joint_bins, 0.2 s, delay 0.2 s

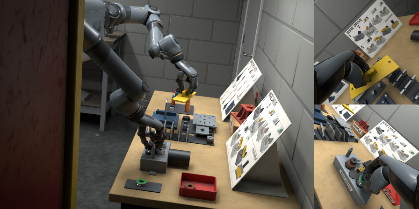R joints 89 75 -122 108 -143 5 -120, 499 -195 934, 9 8 -99, 77 63 12, 16, tips 16 31 122, 25 64 124, 6 62 124, -13 40 61. L joints 49 84 -72 136 33 -59 80, 506 192 1045, 0 -1 -100, -100 5 0, 7, tips 17 -33 123, 24 -57 125, 6 -57 124, -14 -43 56. Torso joints 774. Base. Camera 929 -1528 1534, -29 91 -30, 94 33 10

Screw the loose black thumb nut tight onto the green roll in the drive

102 117 162 142 113 205 183 2 128 128 128 128 127 128 128 128 128 128 128 128 128 127 128 128 128 127 128 0 128 128 128 128 128 128 128 128 128 128 128 128 128 128 128 128
